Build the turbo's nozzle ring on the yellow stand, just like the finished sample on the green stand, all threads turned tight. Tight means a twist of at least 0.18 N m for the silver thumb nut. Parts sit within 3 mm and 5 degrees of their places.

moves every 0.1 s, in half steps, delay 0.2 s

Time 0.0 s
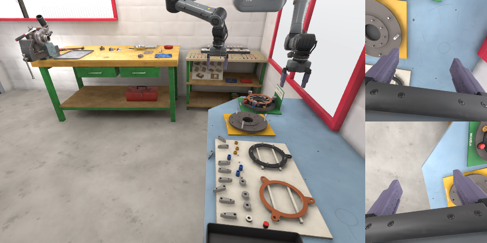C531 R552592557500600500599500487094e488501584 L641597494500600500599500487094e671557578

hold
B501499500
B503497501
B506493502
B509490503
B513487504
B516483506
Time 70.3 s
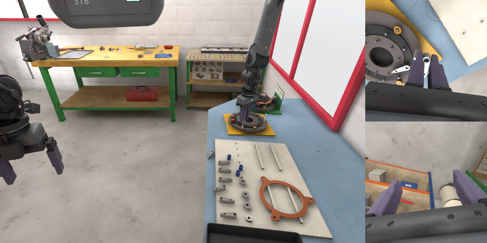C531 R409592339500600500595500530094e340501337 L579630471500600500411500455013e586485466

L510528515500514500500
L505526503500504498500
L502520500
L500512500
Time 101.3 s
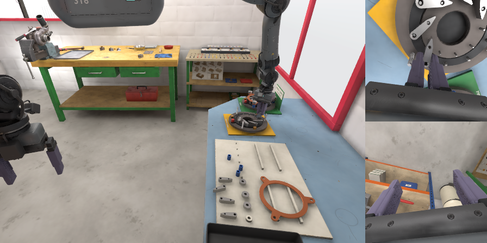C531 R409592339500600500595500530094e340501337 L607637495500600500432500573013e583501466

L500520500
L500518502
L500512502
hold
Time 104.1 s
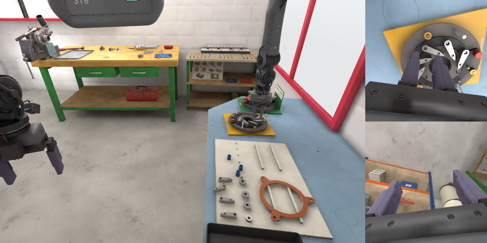C531 R409592339500600500595500530094e340501337 L594631475501600500407501537026e586486465

L429500390500434500500
L428500392500434500500
L428500392500436500500
L428502392500436500500
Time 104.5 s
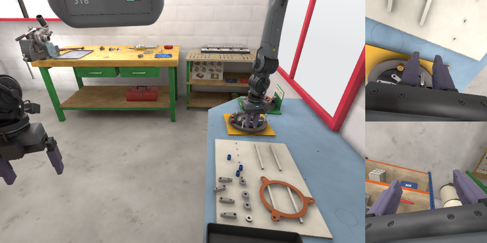C531 R409592339500600500595500530094e340501337 L578631451500600500401500487026e587487463

L430502392500434502500
L430500392500432502500
L430500392500434500500
L428502392500434500500e488566439
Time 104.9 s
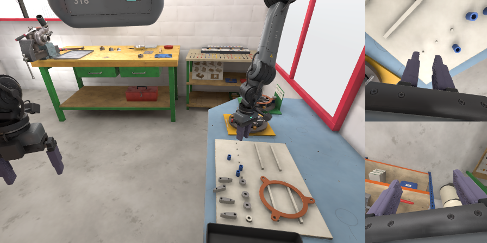C531 R409592339500600500595500530094e340501337 L562631427500600500419500442026e587496458

L430508394500436500500
L435516399500440500500
L444528416500448500500
L455538434500458500500
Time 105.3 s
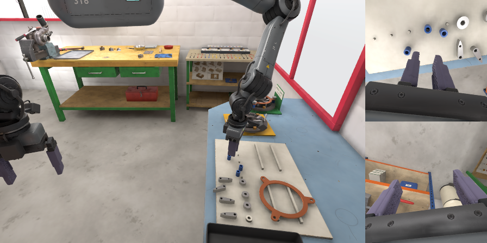C531 R409592339500600500595500530094e340501337 L547632403500600500457500410026e584510445

L471538456500470500500
L484532476500484500500
L494522489500494500500
L497514496500498500500
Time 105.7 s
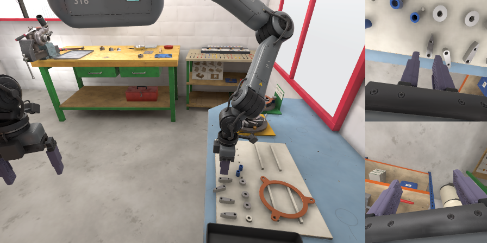C531 R409592339500600500595500530094e340501337 L537639388500600500488500401026e577524434

L500506500
hold
hold
hold
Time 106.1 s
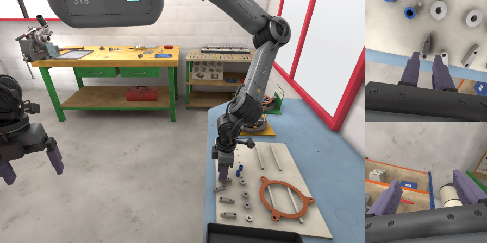C531 R409592339500600500595500530094e340501337 L536643386500600500491500400026e575526433

L500504502
L500508502
L498516502
L500522502
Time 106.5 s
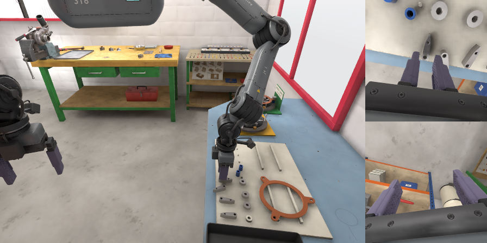C531 R409592339500600500595500530094e340501337 L536643386500600500491500400026e575526433

L500522502
L500520500
L498514500
L500506500
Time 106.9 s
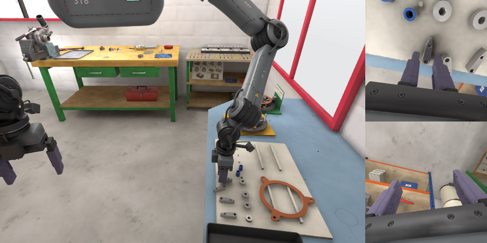C531 R409592339500600500595500530094e340501337 L536648387500600500491500400026e573528432

L502502500
hold
hold
L498500500500500500474
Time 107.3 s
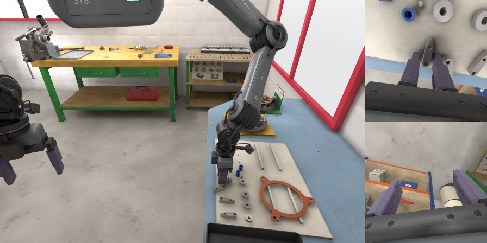C531 R409592339500600500595500530094e340501337 L536649387500600500491500400026e572529432

hold
hold
hold
hold
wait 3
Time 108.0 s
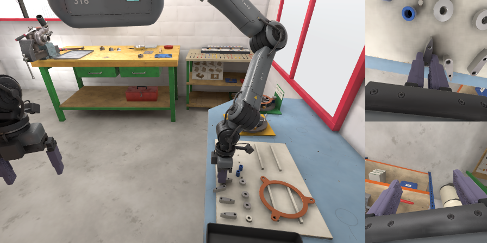C531 R409592339500600500595500530094e340501337 L536649387500600500491500400013e572530432

L500494500
L502484500
L504462501500502500500
L506442509500504500500
L517432528500510500500
L528434550500520500500
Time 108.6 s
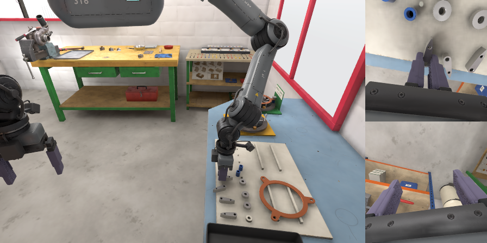C531 R409592339500600500595500530094e340501337 L536645387500600500490500400013e574527433

L543452578502530500500
L555472601502538500500
L560488610500542502500
L563498615500544502500
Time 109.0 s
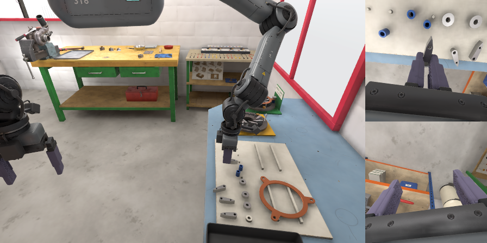C531 R409592339500600500595500530094e340501337 L542631398500600500476500403013e582515442

L563500615498544500500
L563500613498544500500
L565500615500544500500
L565500613500546500500
